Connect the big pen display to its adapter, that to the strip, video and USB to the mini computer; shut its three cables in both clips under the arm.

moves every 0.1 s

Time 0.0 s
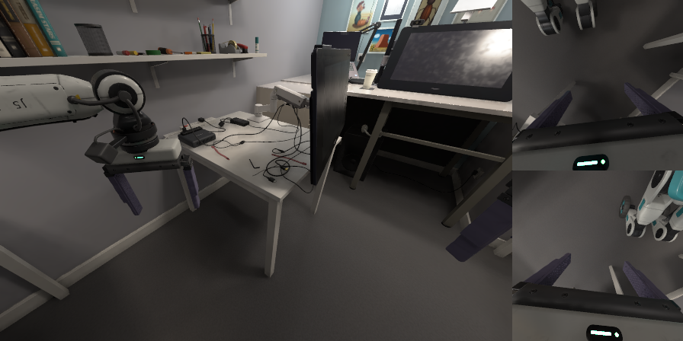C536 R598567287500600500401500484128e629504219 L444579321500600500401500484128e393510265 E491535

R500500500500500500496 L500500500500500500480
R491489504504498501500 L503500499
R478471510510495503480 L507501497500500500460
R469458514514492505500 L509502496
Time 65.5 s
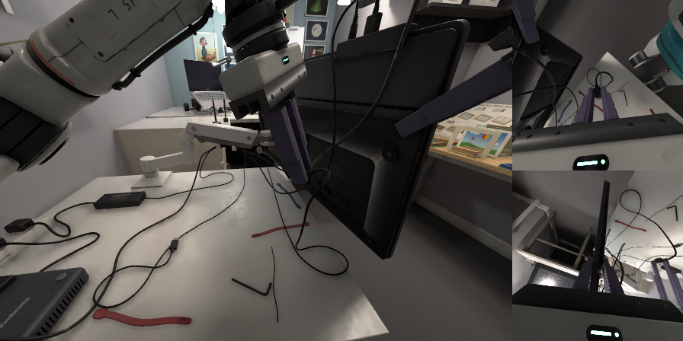C526 R560512316488566574407518469024e610484206 L518528308540591507460524412017e428507294 E507526

L502468506487463486500
L503468507485463485500
L504467508484465484500
L507460508488472482500
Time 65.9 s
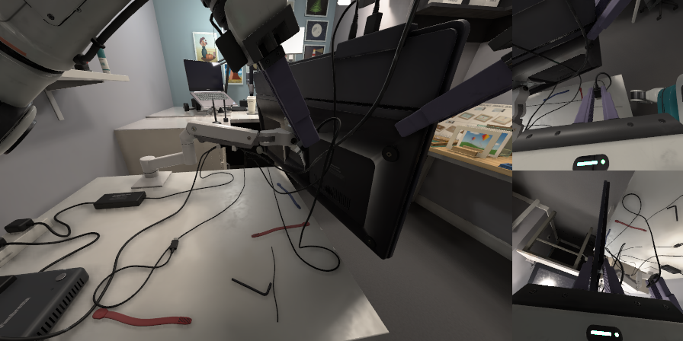C526 R560512316488566574407518469024e610484206 L519514312555582513515505401017e423503291 E507526

L510452509493480480500e490490491
L514443512500489478500
L519437514506496476500
L524435515508498476500
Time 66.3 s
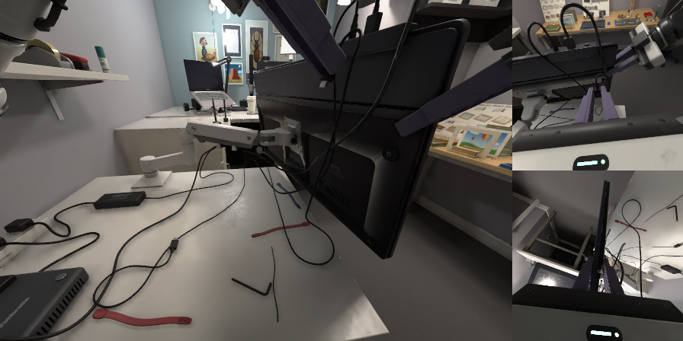C526 R560512316488566574407518469024e610484206 L526488317577560523529498404017e421499288 E507526

L528438515509498477500
L531448514508498480500
L533460514506499484500
L533476513504499491500
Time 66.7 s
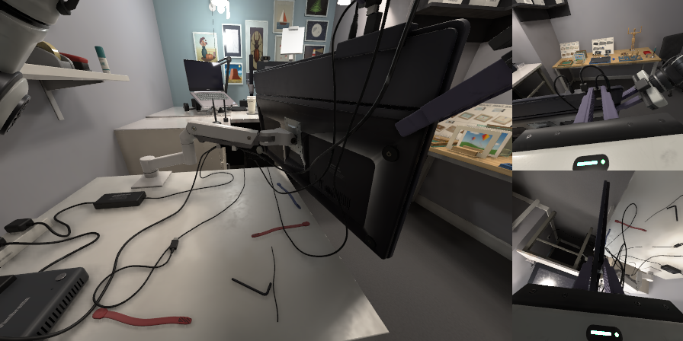C526 R560512316488566574407518469024e610484206 L540467323589536529531499405017e428497288 E507526

L530490512
L525501509
L518508506
L509507504
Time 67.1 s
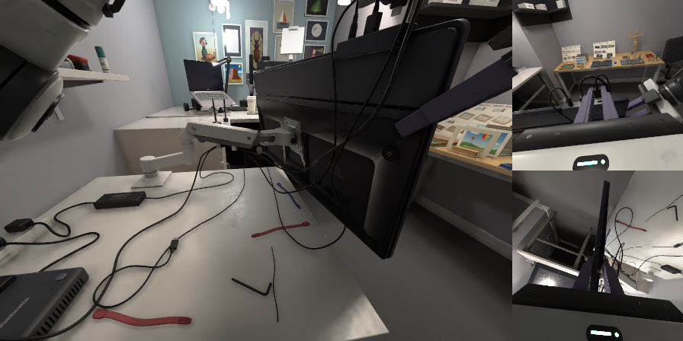C526 R560512316488566574407518469024e609484206 L550468327589534530532500405017e438496288 E507526

L503503501
hold
hold
hold
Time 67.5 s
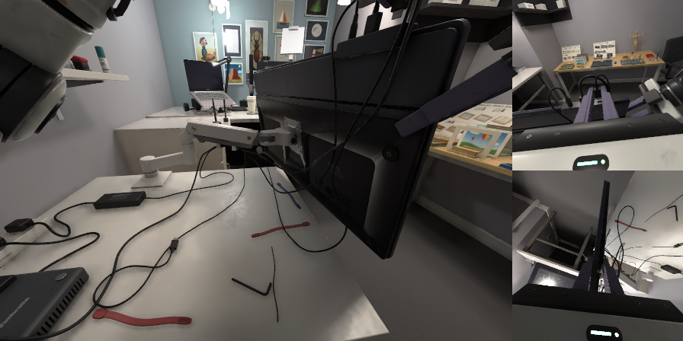C526 R560512316488566574407518469024e610484206 L550468327589534530532500405017e438497288 E507526

hold
hold
hold
hold
